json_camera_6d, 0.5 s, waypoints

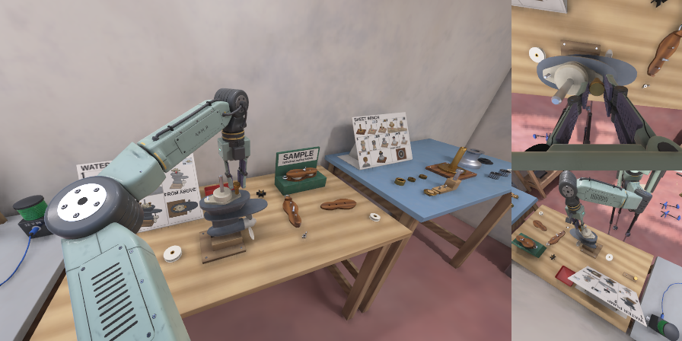R -64 36 612, 0 87 49, 90 -21 38, 24. Base. Head -14 29. Camera 1374, 0 -87 -49
{"arm": {"position": [-0.064, 0.036, 0.612], "rotation": [-0.431, -0.444, 0.786, 0.903, -0.210, 0.376], "gripper": 0.024}, "base": [0.000, 0.000, 0.000], "head": [-0.246, 0.512]}

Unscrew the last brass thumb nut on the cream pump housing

{"arm": {"position": [-0.064, 0.036, 0.613], "rotation": [-1.000, -0.006, 0.008, 0.010, -0.490, 0.871], "gripper": 0.000}, "base": [0.000, 0.000, 0.000], "head": [-0.246, 0.512]}
